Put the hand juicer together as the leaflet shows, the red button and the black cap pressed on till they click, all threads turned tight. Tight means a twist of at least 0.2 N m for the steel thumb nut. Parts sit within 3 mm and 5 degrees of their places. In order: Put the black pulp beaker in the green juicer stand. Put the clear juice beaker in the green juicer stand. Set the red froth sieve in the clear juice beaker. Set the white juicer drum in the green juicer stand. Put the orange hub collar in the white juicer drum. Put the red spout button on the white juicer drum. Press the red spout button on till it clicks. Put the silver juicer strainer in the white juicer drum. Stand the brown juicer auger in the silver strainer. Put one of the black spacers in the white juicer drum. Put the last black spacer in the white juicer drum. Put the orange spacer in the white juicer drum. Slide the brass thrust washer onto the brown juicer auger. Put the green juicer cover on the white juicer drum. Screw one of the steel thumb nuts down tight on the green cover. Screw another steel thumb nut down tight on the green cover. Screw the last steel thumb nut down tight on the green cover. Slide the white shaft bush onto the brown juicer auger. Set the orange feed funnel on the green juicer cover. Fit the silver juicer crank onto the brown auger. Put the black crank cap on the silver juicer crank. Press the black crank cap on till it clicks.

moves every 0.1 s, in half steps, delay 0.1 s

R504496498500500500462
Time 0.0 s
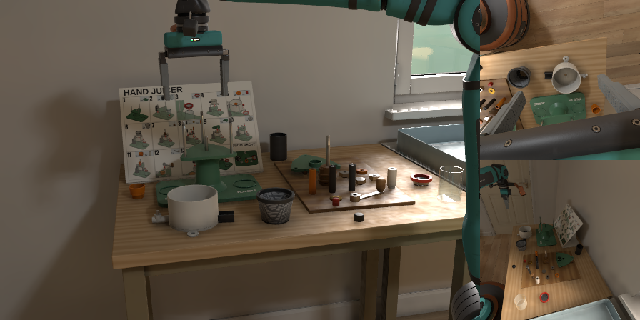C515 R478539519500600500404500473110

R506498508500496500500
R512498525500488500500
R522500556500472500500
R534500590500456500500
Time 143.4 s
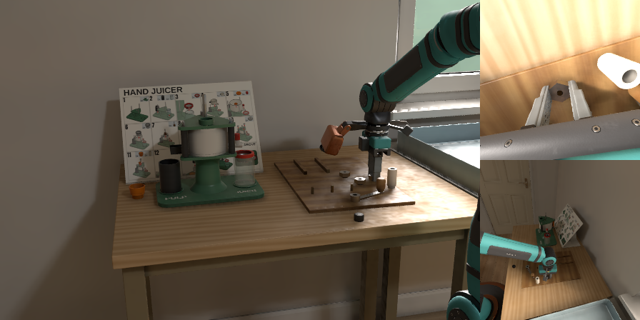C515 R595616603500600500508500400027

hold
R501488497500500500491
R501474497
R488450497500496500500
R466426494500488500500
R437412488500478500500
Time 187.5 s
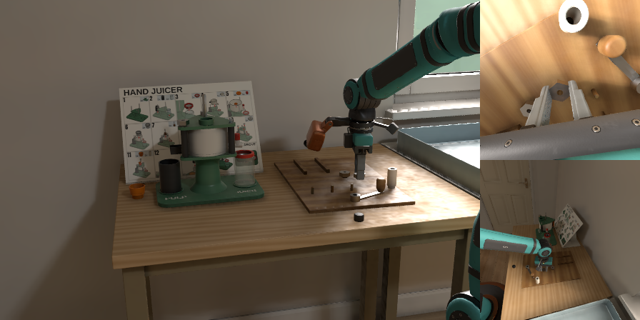C515 R582610596500600500494500400027

R417396488500456500500
R404398488500448500500
R397402487498444501500
R393404489498442501500
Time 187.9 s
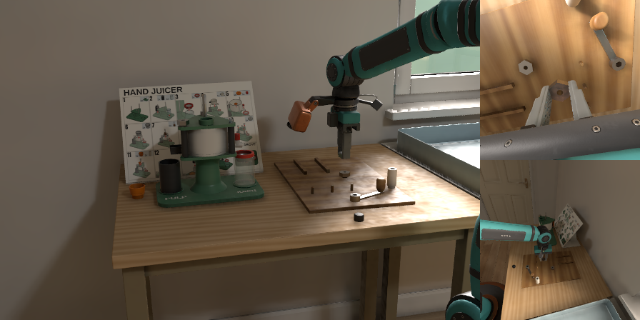C515 R569594595501600501517500402027

R390406488498440501500
R388410487500440500500
R388412487501440502500
R385416486501438502500
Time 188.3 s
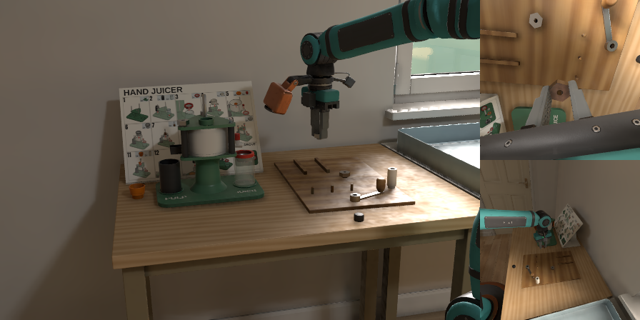C515 R552580593501600500548500412027

R383418487498436501500
R380420486498436501500
R379424487498434501500
R379428487500434500500
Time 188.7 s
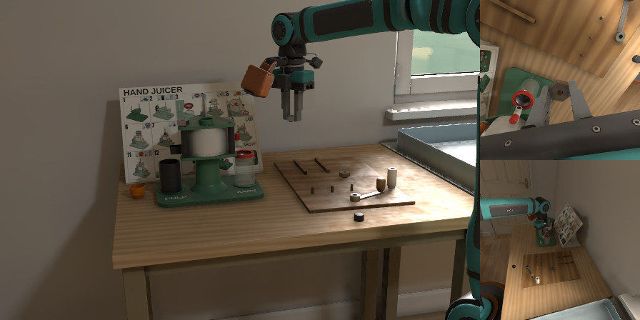C515 R533567591500600500576500434027

R376432486500432500500
R375436484500432500500
R373442485499432503500
R378454485499434503500
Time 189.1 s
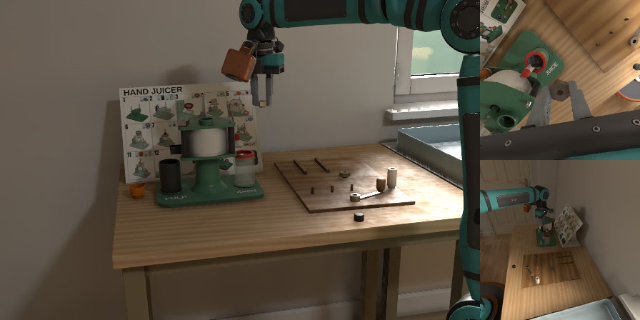C515 R513557589501600500594499467027

R390470488498440501500
R418496490500454500500
R450514493500472500500
R478516495501486502500
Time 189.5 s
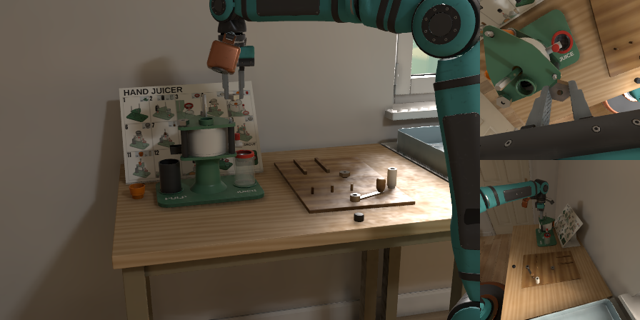C515 R496553587501600500600499498027

hold
R499502498
hold
hold
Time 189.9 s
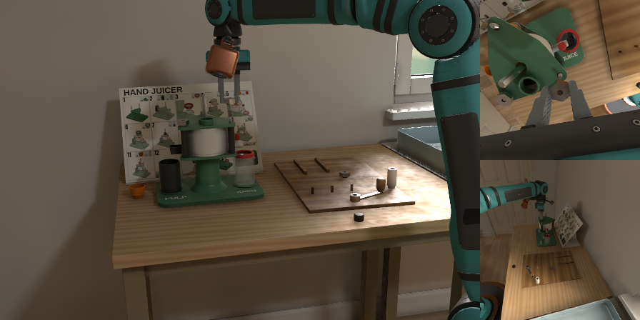C515 R494555587500600500600500502027

hold
hold
hold
R504496498
R506496499
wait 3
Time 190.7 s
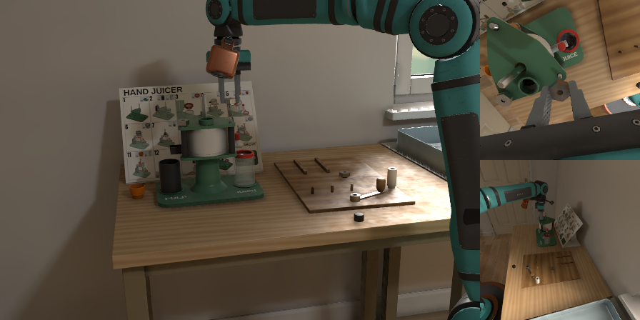C515 R494555587500600500600500502027

hold
R501512497
R501528497
R501542497
R504548498
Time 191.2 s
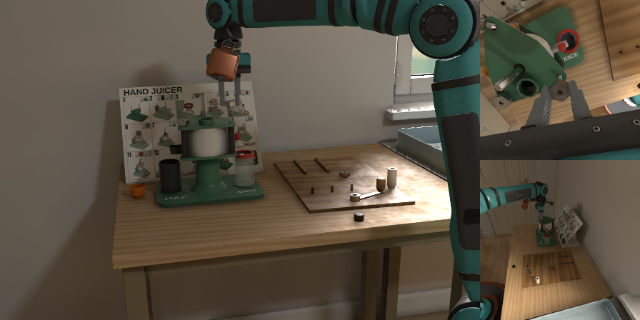C515 R494558587500600500600500501027

R504540498
R504530498
R502520499
R502516499
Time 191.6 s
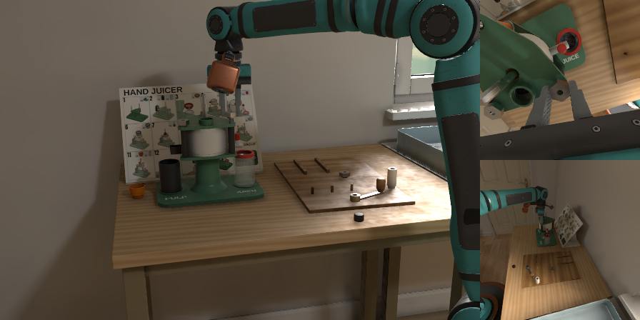C515 R494564587500600500600500501027

R502510499
hold
hold
R502500499500546500500
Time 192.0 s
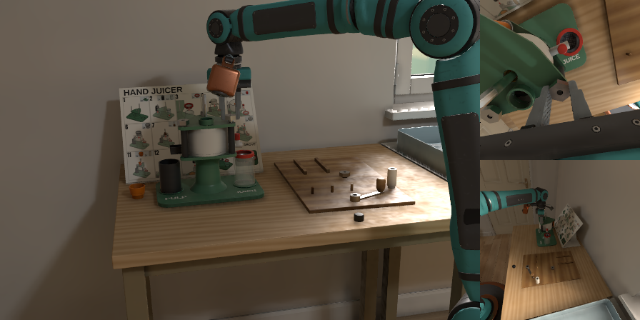C515 R494566587500600500600500502027

R502500499500592500500
R504500498500632500500
R504500498500646500500
R504500498500650500500
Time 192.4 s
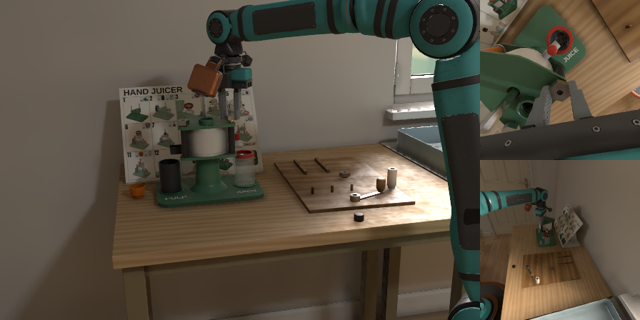C515 R494566587500600500590500456027

R504500498500652500500
R504500498500652500500
R504500498500652500500
R504500498500652500500
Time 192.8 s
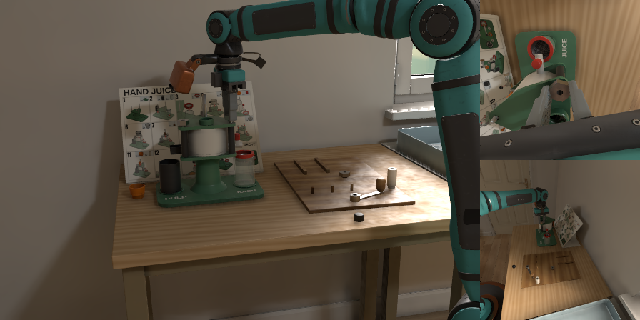C515 R494566587500600500528500404027

R504500498500652500500
R504500498500654500500
R504500498500654500500
R504500498500654500500
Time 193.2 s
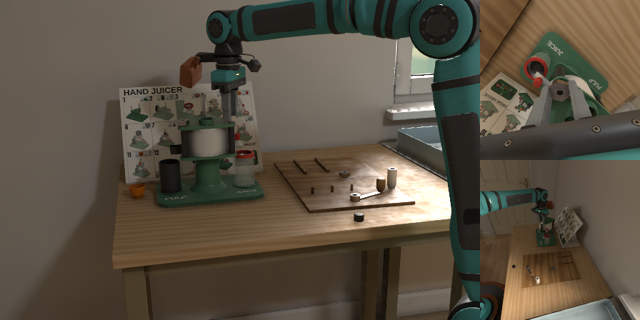C515 R494566587500600500439500421027

R504500498500652500500
R504500498500652500500
R504500498500652500500
R504500498500652500500
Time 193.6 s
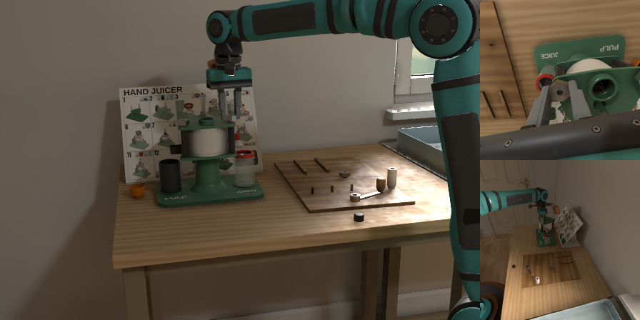C515 R494566587500600500402500481027

R504500498500652500500
R504500498500654500500
R504500498500654500500
R504500498500654500500
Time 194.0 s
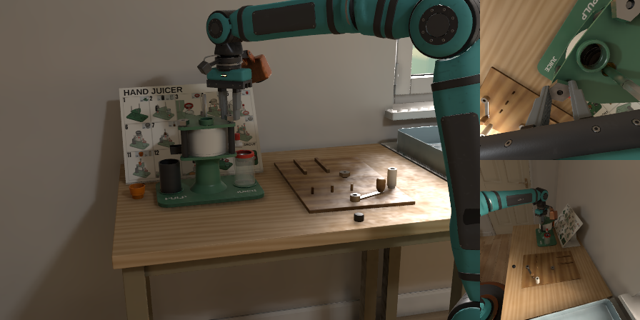C515 R494566587500600500420500560027

R504500498500648500500
R502500499500632500500
R502500499500606500500
R502500499500570500500
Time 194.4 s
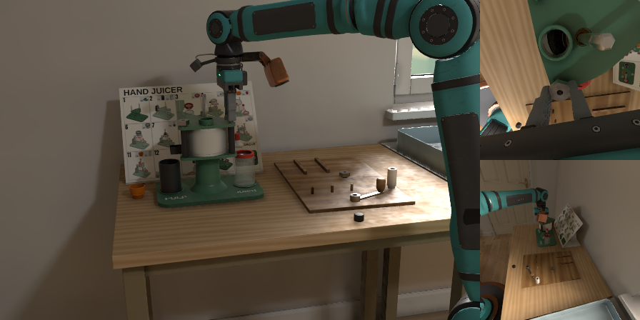C515 R494566587500600500486500599027

hold
hold
hold
hold
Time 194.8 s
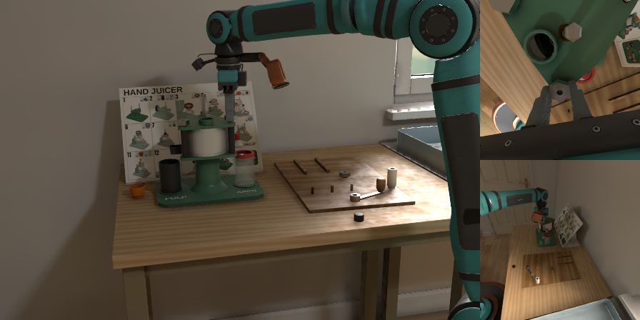C515 R494566587500600500508500600027

hold
R502500499500502500513
hold
hold
hold
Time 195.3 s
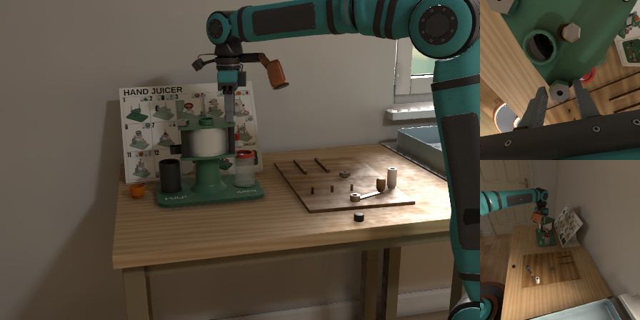C515 R494567587500600500509500600040

R503494496501474502500
R504496498500430500500
R504496498500388500500
R502498499500364500500
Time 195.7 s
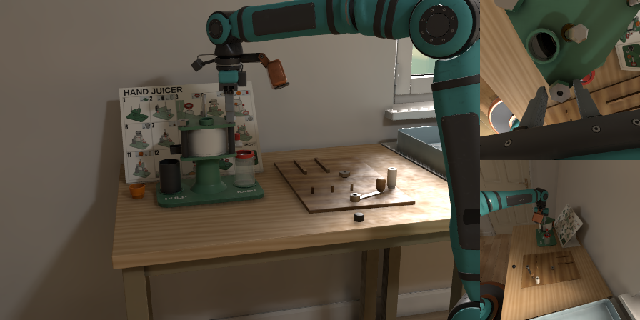C515 R494567587500600500497500600040

R502496499501354502500
R504496498501350502500
R504496498501348502500
R504498498500348500500
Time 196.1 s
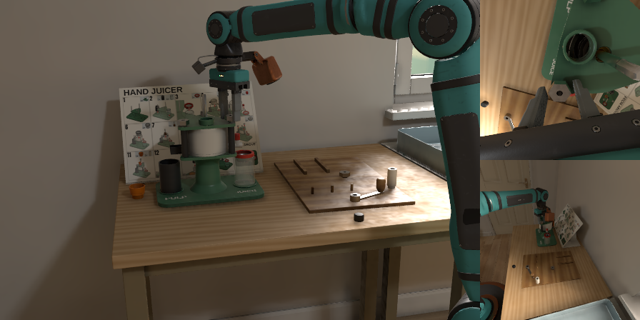C515 R494567587500600499428500570040

R502498499500348500500
R501498497501348502500
R501496497501350502500
R504496498501350502500
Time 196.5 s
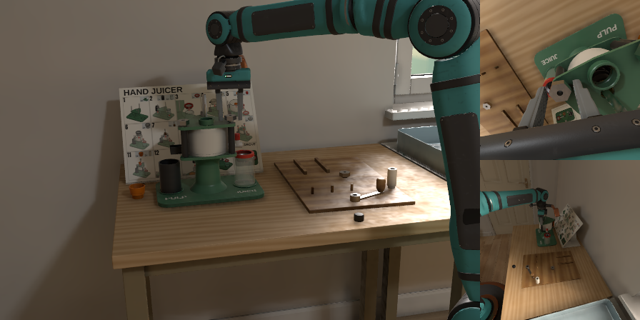C515 R494567587501600499400501493040

R504496498501350502500
R504498498501348502500
R502496499500348500500
R502496499500348500500
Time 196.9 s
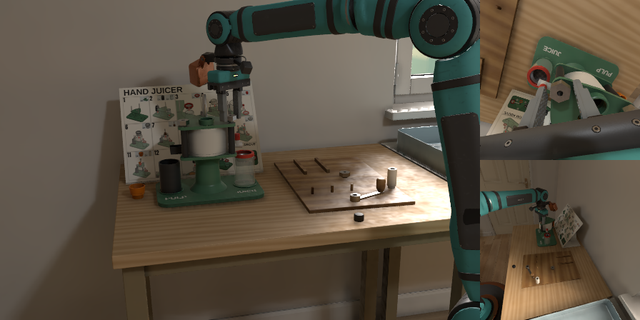C515 R494567587500600500438500422040

R502496499500350500500
R502498499498350501500
R504498498498348501500
R502498499500348500500
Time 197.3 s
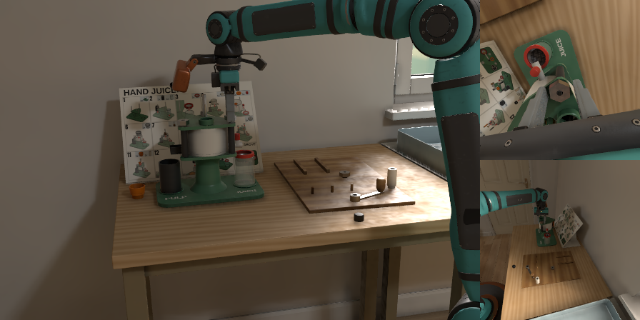C515 R494566587500600500526500403040

R502498499500348500500
R502496499500350500500
R502496499500350500500
R502496499500350500500
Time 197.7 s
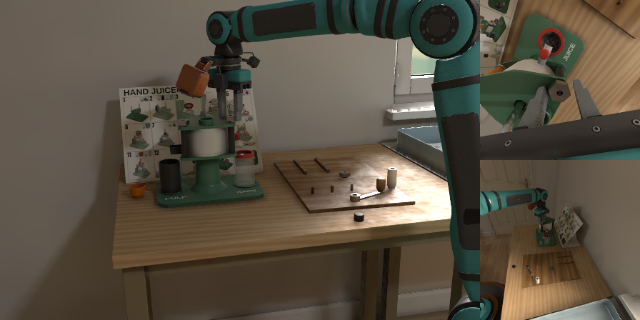C515 R494567587500600500589500455040

R504498498500360500500
R504498498499380498500
R504498498499412498500
R502496499500448500500
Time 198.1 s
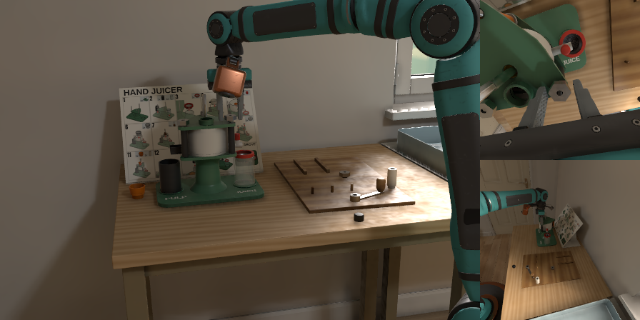C515 R494567587500600500598500520040

R502496499500476500500
hold
R502498499500498500479
hold
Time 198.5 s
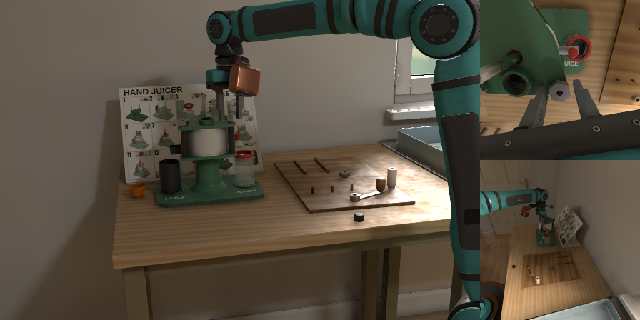C515 R494566587500600500591500542040

hold
hold
R504498498500526500500
R504498498500570500491
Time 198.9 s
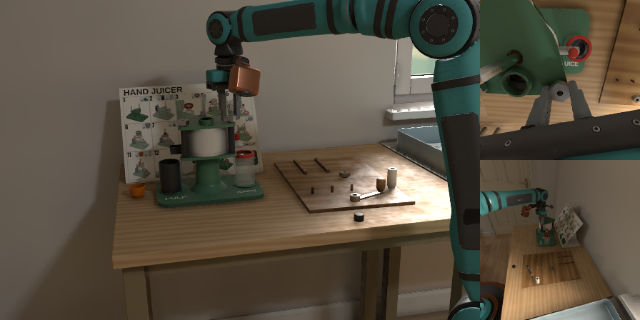C515 R494567587500600500591500542027

R504498498500612500500
R504498498500636500500
R504498498500646500500
R504496498500650500500
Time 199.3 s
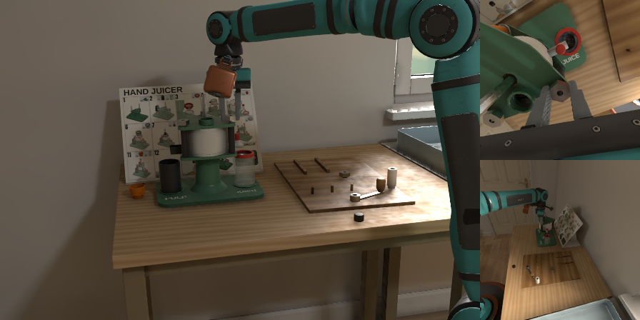C515 R494567587500600500599500486027

R504496498500652500500
R504496498500652500500
R504496498500652500500
R504496498500652500500
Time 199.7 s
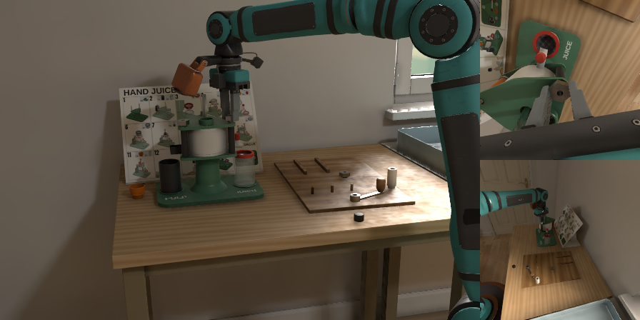C515 R494567587500600500556500417027

R502496499500652500500
R502496499500650500500
R502496499500650500500
R502496499500650500500
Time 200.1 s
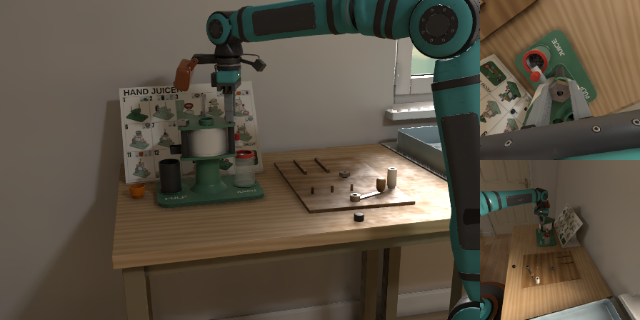C515 R494567587500600500476500403027

R502496499500652500500
R502496499500652500500
R502496499500652500500
R504496498500652500500
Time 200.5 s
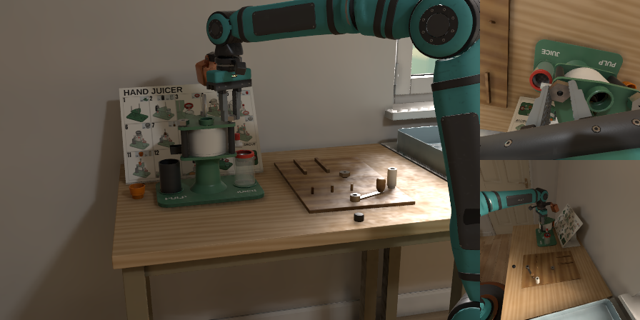C515 R494567587500600500412500453027

R504496498500652500500
R504496498500650500500
R504496498500650500500
R504496498500650500500
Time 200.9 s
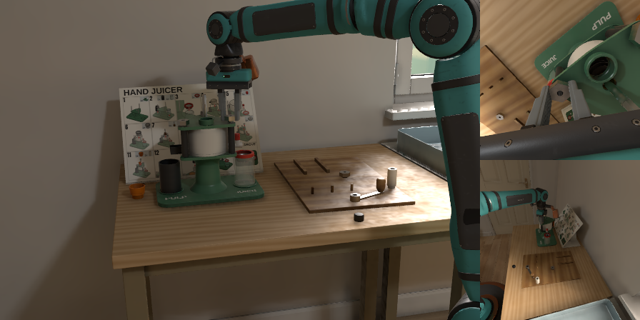C515 R494567587500600500410500543027

R504496498500652500500
R504496498500652500500
R504496498500640500500
R504496498500620500500
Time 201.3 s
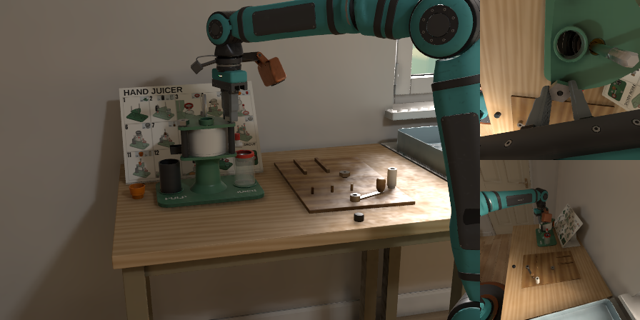C515 R494567587500600500461500592027

R504496498500588500500
R504496498500552500500
hold
hold
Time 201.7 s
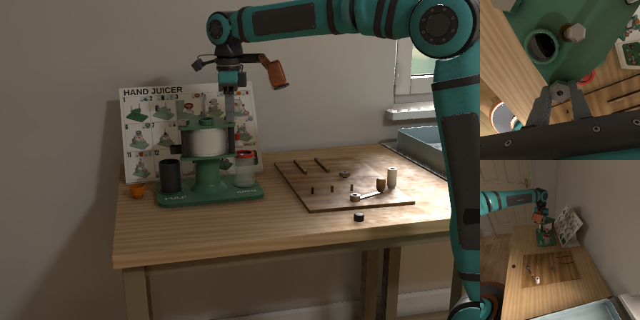C515 R494567587500600500507500600027

hold
hold
R504496498500500500513
hold
hold
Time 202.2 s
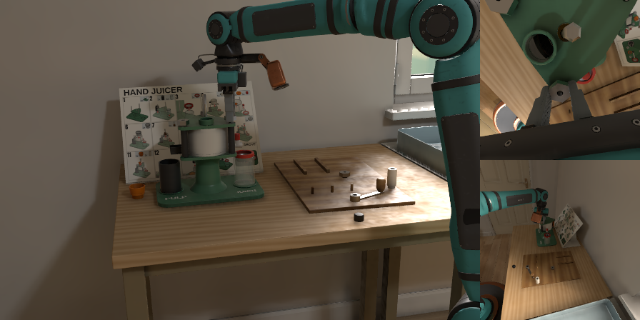C515 R494567587500600500509500600035

hold
R502496499500492500500
R502496499500452500500
R502496499500408500500
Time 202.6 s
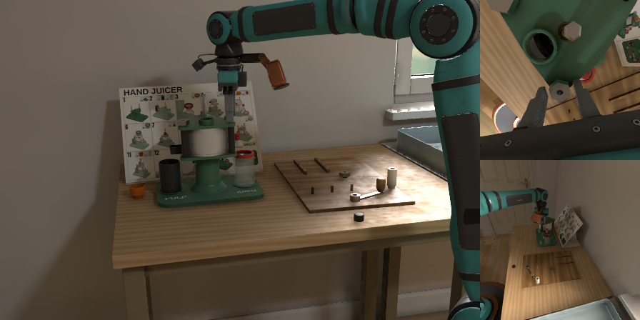C515 R494567587500600500507500600040

R502498499500372500500
R502498499500356500500
R503498496500352500500
R503496496500350500500
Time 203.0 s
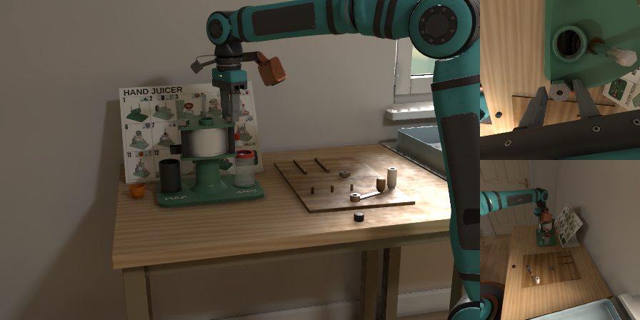C515 R494567587500600500436501577040

R503496496501348502500
R502496499501348502500
R502496499501348502500
R502498499501350502500
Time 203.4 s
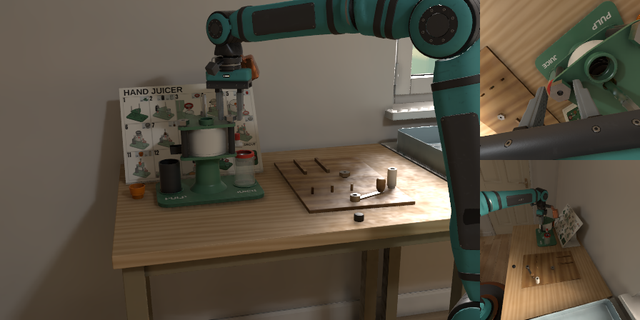C515 R494566587500600500400500504040

R504498498500350500500
R504498498500350500500
R504496498500348500500
R502496499501348502500
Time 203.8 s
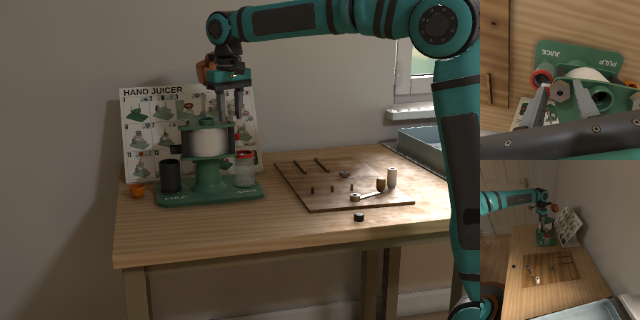C515 R494567587501600500423500437040

R502496499501348502500
R502496499498348501500
R502498499500350500500
R502498499500350500500
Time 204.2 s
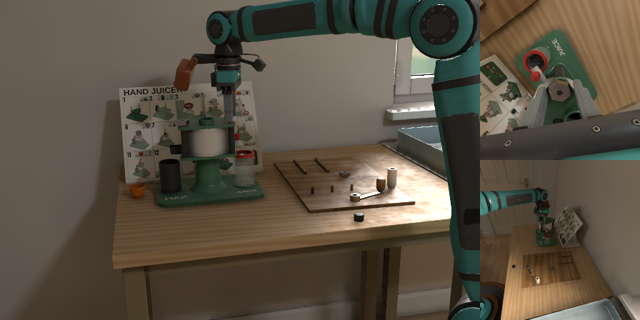C515 R494566587500600500496500400040

R504498498500350500500
R504496498498348501500
R502496499498348501500
R502498499500348500500
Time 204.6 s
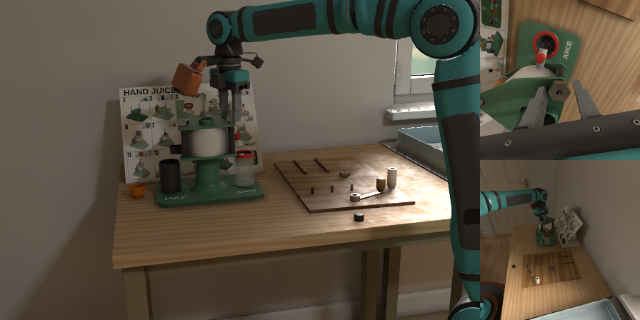C515 R494566587500600500578500437040

R502498499500350500500
R504498498500352500500
R502496499499370498500
R502496499500394500500
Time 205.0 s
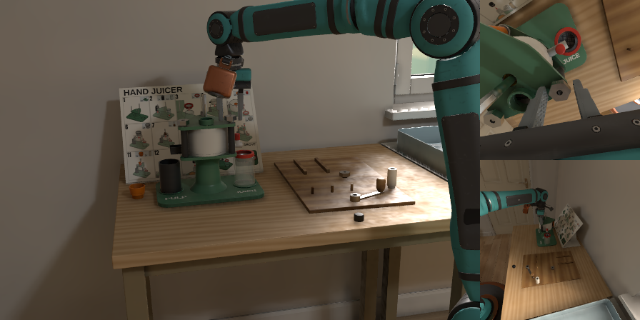C515 R494567587500600500600500504040

R502496499500432500500
R504496498500464500500
hold
R502496499
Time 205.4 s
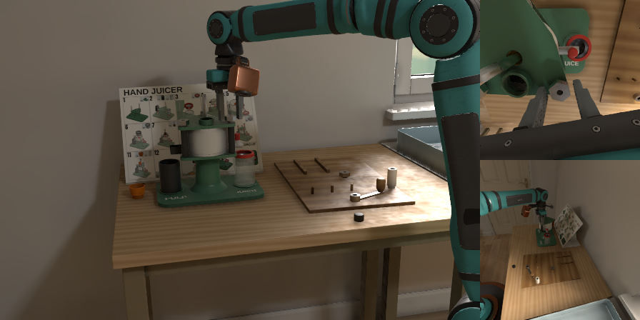C515 R494566587500600500591500541040

hold
R502496499500500500479
hold
hold
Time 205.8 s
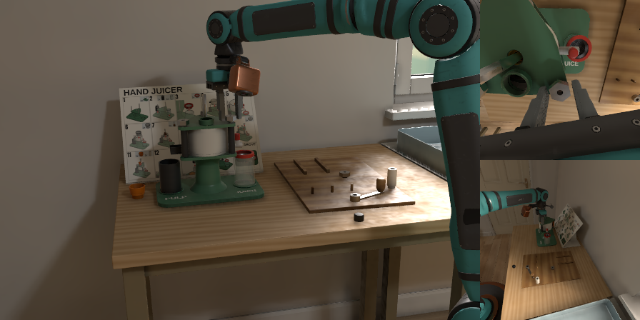C515 R494566587500600500591500542027

hold
R504496498500508500500
R504496498500546500491
R504496498500592500500
R504496498500628500500
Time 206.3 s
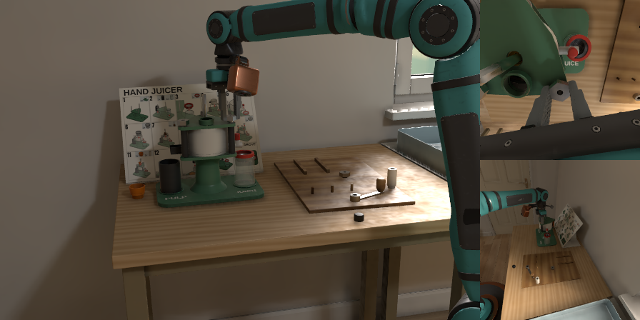C515 R494566587500600500593500537027

R504496498500644500500
R504496498500648500500
R504496498500650500500
R504496498500652500500
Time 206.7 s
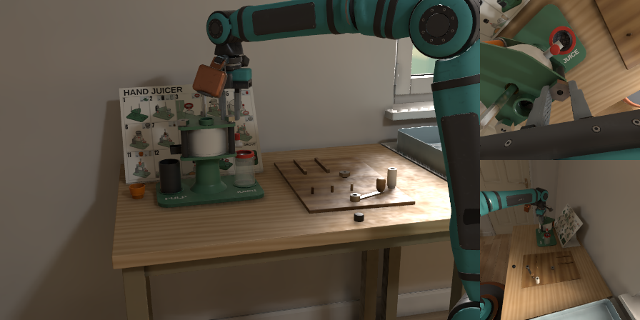C515 R494566587500600500594500465027

R504496498500652500500
R504496498500652500500
R502496499500652500500
R502496499500652500500
